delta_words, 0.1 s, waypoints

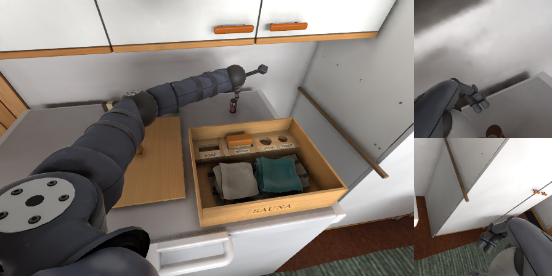R 467 310 48, 0 100 0, 60 0 80, 32, tips 15 23 124, 24 70 125, 6 71 125, -10 40 66, -21 39 60. L 120 439 719, 21 93 29, 21 25 -94, 42, tips 15 -18 125, 24 -75 126, 6 -75 125, -10 -40 66, -21 -39 60. Base. Head 37 45. Camera 544, 0 71 71, 100 0 0

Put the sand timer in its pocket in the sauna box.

R away 1 tipaway 0 open 1t500500500i500500500m500500500r500500500l500500500 L down 1 tipaway 0 close 1t501500500i500501500r500500499l500500500 B500500500 E498500
